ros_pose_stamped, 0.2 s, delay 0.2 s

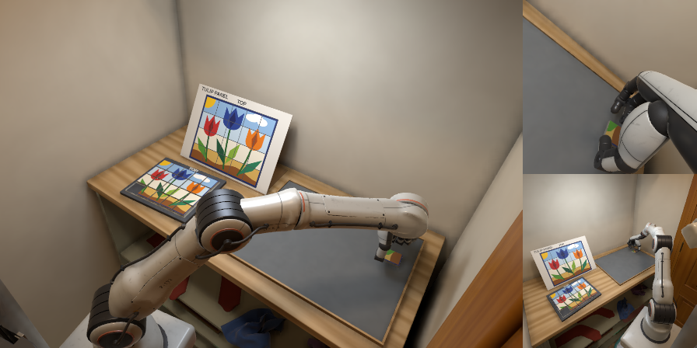R 566 -531 49, -1 1 -100, 99 -13 -1, 29, tips 23 31 157, 23 102 158, 9 62 105, -14 57 94, -30 56 84. Base. Camera -213 -435 858, 73 28 -62, 39 -92 4
pose: {position: {x: 0.5662, y: -0.5309, z: 0.0491}, orientation: {x: -0.751, y: -0.660, z: -0.002, w: 0.006}}
gripper: {position: 0.0295}
thumb: {thumb_x: 0.0231, thumb_y: 0.0311, thumb_z: 0.1567}
index: {index_x: 0.0234, index_y: 0.1020, index_z: 0.1581}
middle: {middle_x: 0.0090, middle_y: 0.0617, middle_z: 0.1055}
ring: {ring_x: -0.0140, ring_y: 0.0574, ring_z: 0.0937}
little: {little_x: -0.0304, little_y: 0.0555, little_z: 0.0844}
base: {forward: 0.0000, left: 0.0000, turn_left: 0.000}

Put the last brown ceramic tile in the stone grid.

pose: {position: {x: 0.5700, y: -0.5610, z: 0.0382}, orientation: {x: -0.754, y: -0.657, z: -0.001, w: -0.003}}
gripper: {position: 0.0294}
thumb: {thumb_x: 0.0231, thumb_y: 0.0311, thumb_z: 0.1568}
index: {index_x: 0.0234, index_y: 0.1022, index_z: 0.1582}
middle: {middle_x: 0.0090, middle_y: 0.0617, middle_z: 0.1056}
ring: {ring_x: -0.0140, ring_y: 0.0575, ring_z: 0.0939}
little: {little_x: -0.0296, little_y: 0.0554, little_z: 0.0838}
